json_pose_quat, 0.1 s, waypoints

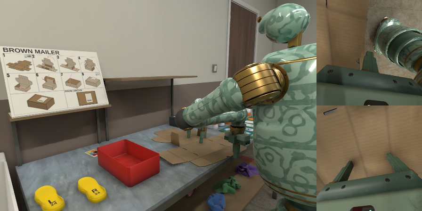R 589 -26 16, 0 14 -99, 100 0 0, 100. L 301 -28 12, 0 -1 -100, -100 0 0, 0. Base. Camera -213 759 422, 83 -54 -17, -55 -84 -2
{"right": {"position": [0.589, -0.026, 0.016], "rotation": [0.050, -0.707, -0.704, -0.049], "gripper": 0.100}, "left": {"position": [0.301, -0.028, 0.012], "rotation": [0.003, 0.708, -0.707, 0.001], "gripper": 0.000}, "base": [0.000, 0.000, 0.000]}

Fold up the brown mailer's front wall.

{"right": {"position": [0.589, -0.027, 0.008], "rotation": [0.052, -0.706, -0.704, -0.046]}, "left": {"position": [0.315, -0.028, 0.011], "rotation": [0.004, 0.708, -0.706, 0.001]}, "base": [0.000, 0.001, -0.001]}
